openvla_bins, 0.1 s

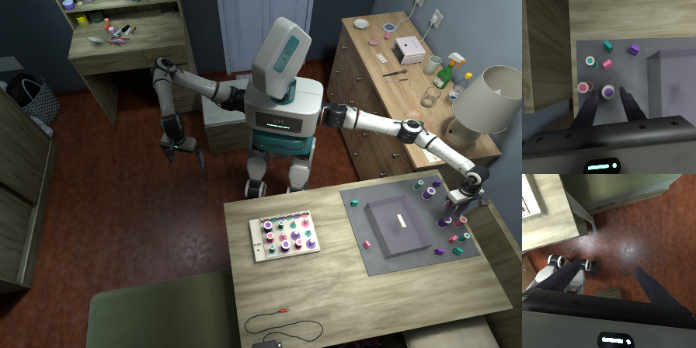R -322 -50 1333, 1 50 86, -98 -19 12, 128. L 837 183 1352, 7 69 72, -96 25 -15, 50. Base. Camera 1375, -1 -50 -86

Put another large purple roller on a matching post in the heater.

128 128 128 128 128 128 255 128 129 129 128 128 128 101 128 128 128
